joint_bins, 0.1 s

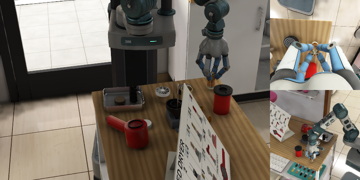R joints -12 -42 22 117 0 40 -5, 425 316 72, 0 0 -100, 51 86 0, 24, tips 0 -22 158, 21 0 158, 0 22 157, -23 0 157. Torso joints 587. Base. Camera 1844 56 901, -84 -2 -53, -1 100 -3

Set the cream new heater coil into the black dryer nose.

130 130 121 124 128 139 124 14 128 128 128 128 128 128 128 128 128 128 128 128 128 128 128 128
